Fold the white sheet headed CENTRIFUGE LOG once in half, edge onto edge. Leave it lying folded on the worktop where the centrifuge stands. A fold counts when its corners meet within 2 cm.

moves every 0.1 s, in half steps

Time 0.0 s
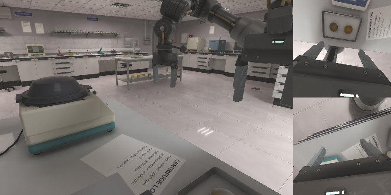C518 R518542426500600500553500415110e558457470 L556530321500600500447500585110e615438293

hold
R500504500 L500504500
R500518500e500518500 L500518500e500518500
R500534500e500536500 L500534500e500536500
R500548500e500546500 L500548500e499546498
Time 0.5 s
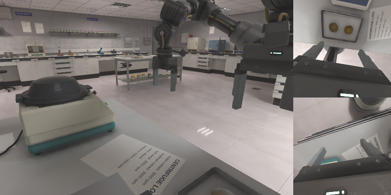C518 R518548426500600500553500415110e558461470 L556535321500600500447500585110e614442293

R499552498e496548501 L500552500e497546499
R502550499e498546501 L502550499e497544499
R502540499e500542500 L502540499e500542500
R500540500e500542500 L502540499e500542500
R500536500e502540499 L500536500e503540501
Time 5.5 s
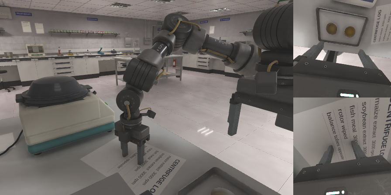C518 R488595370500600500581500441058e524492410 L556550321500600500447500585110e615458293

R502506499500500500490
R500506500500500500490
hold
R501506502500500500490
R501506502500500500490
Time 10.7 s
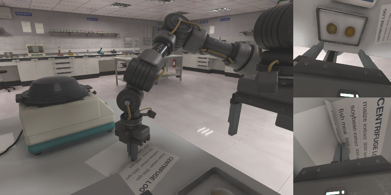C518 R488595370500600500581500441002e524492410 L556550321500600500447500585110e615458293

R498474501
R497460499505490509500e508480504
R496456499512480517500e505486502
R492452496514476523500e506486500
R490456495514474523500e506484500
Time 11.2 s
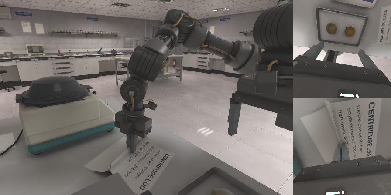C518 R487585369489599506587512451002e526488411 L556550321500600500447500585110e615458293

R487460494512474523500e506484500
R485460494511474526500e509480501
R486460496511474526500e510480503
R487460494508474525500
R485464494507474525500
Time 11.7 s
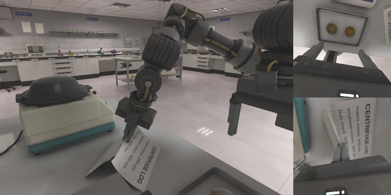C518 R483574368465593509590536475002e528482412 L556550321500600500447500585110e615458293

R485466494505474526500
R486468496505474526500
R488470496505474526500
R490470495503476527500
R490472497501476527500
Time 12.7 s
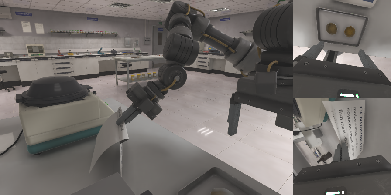C518 R478560366426565484563576514002e532479428 L556550321500600500447500585110e615458293

R517496507494474525500
R530512513495482516500
R544528519496490508500
R552542516499496498500
R551552514504498492500
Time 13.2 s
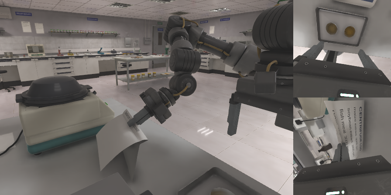C518 R487565370422555471552584519002e532488441 L556550321500600500447500585110e615458293

R545562514505500490500
R541568515504500488500
R534570514504500488500
R529570511503500490500
R522562507502500493500
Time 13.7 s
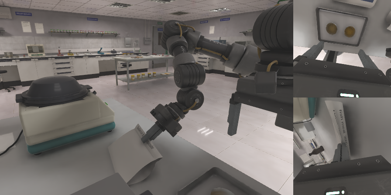C518 R498582374427563473559578522002e528494437 L556550321500600500447500585110e615458293

R514552504e487526487
R507536502
R504522501500500500508
R503508501
R500496500500500500518
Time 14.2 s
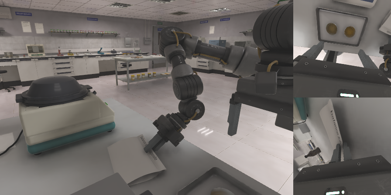C518 R500591374428564473561576522010e525499435 L556550321500600500447500585110e615458293

R504490501
R511488502
R522486507
R532486512500500500504
R536486513
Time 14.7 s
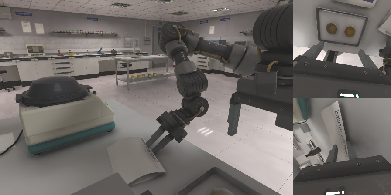C518 R504588376429565473561576522030e526495432 L556550321500600500447500585110e615458293

R538488506500498500500e508438423
R530486507e522412404
R514486510503502501500
hold
hold
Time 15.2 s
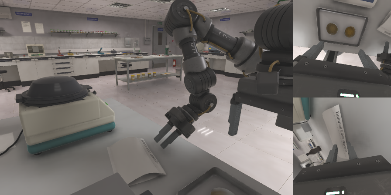C518 R510585378428564474560577523030e529480415 L556550321500600500447500585110e615458293

hold
hold
hold
hold
R501500497
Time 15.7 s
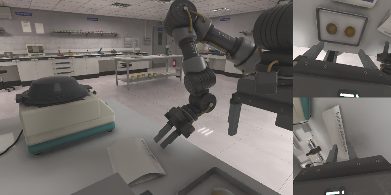C518 R510585378428564474560577523030e529480415 L556550321500600500447500585110e615458293

hold
hold
hold
R504494499505490496500e505506564
R504490499511480494500
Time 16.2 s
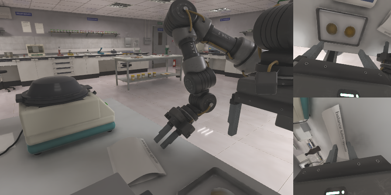C518 R510585378430566473561575526030e530480419 L556550321500600500447500585110e615458293

R503488501514474493500
R502488499516470492506
R502486493518468492500
R500488494520466491515
R499490496520466491500
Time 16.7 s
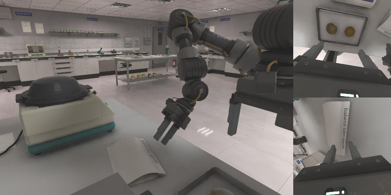C518 R510582377443575467555565553045e535483444 L556550321500600500447500585110e615458293

R497492497518468492508
R495494498518468492500
R494494496520468491508
R494494496520468491500
R494496496518468492508
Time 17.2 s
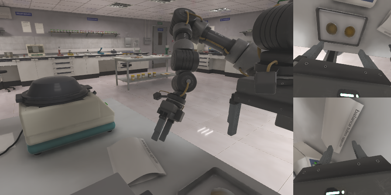C518 R509580376460585466539549578061e539480447 L556550321500600500447500585110e615458293

R492498496518468492500
R492500496520468491509
R492502496520470491500
R492504496518470492508
R491506499518468492500
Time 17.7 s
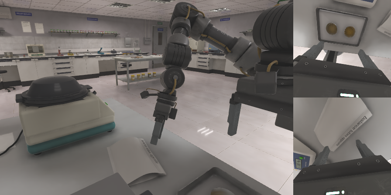C518 R507580375476593473517531593086e538476441 L556550321500600500447500585110e615458293

R491508499520468491508e487502468
R491510499520468491500e483506463
R491512499518468492508e481510464
R491512499518468492500e479518469
R492514501520470491508e480518460
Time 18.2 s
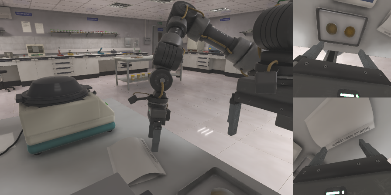C518 R505583375491598485489514598102e533478432 L556550321500600500447500585110e615458293

R492516501520470491500e481512451
R494518500518470492500e480516454
R493526498514474493500e481520458
R493534498511482494500e483522462
R493534498506490498500
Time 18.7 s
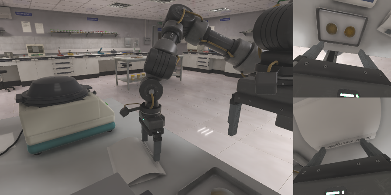C518 R502590375500600499466501594110e528483420 L556550321500600500447500585110e615458293

R496532499
R498528501
R500522500
R502514499
hold
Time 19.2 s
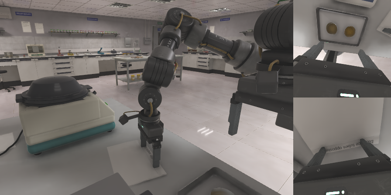C518 R502595375499600500465500594110e527486418 L557550321500600500447500585110e615458293

R501514502
hold
hold
R503494501
R508472504
R522442507e519470531
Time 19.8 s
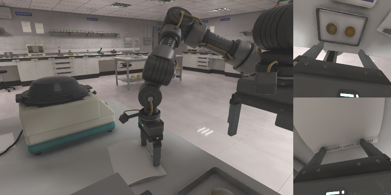C518 R502593375500600500465500594110e528484419 L556550321500600500447500585110e615458293

R541420514e526466550
R558420520e531462555
R568432525e535460552
R575446529e536464551
R577454528e536470549
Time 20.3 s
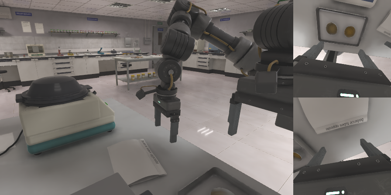C518 R517574381499600500465500594110e536474433 L556550321500600500447500585110e615458293

R565466522
R546478516
R524490509
hold
hold
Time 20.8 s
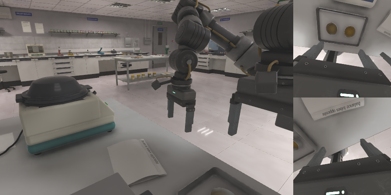C518 R528569385499600500465500594110e541471439 L556550321500600500447500585110e615458293

hold
hold
hold
hold
hold
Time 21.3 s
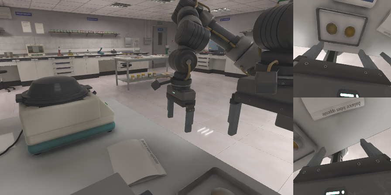C518 R528569385500600500465500594110e541471439 L556550321500600500447500585110e615458293

hold
hold
hold
hold
hold
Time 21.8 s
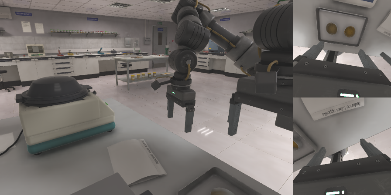C518 R528569385500600500465500594110e541471439 L556550321500600500447500585110e615458293

done
